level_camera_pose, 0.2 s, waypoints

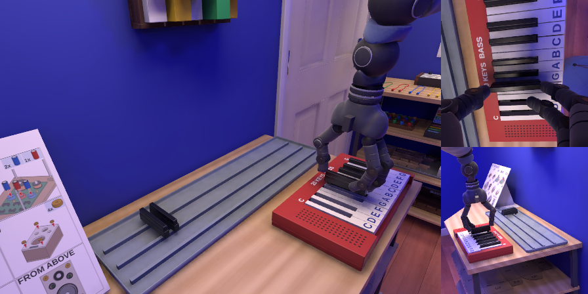R 274 346 562, -4 100 4, 63 6 -78, 74, tips 0 -54 176, 15 53 178, -15 33 176. Base. Camera 438, -1 43 90, 100 3 0
R568587390496600504563506422074t500500500i500500500m500500500 B500500500

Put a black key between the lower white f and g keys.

R567587389494600506562508422059t500514499i500479498
